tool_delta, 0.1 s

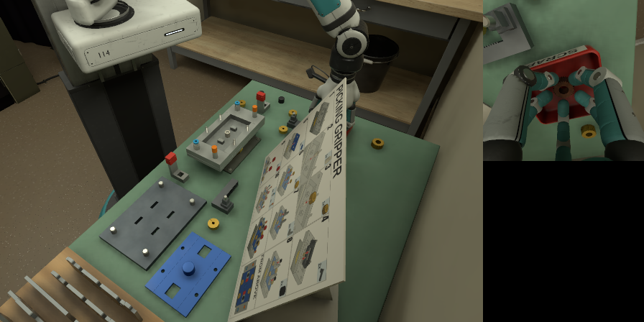R 238 609 703, 0 100 0, 97 0 -26, 34, tips 0 -25 146, 24 -7 146, 15 20 146, -15 20 146, -23 -8 146. Base. Camera 636, -1 73 68, 100 2 0

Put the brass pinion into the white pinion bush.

R500500483500500500504t500498500i502499500m501501500r499502500l497499500
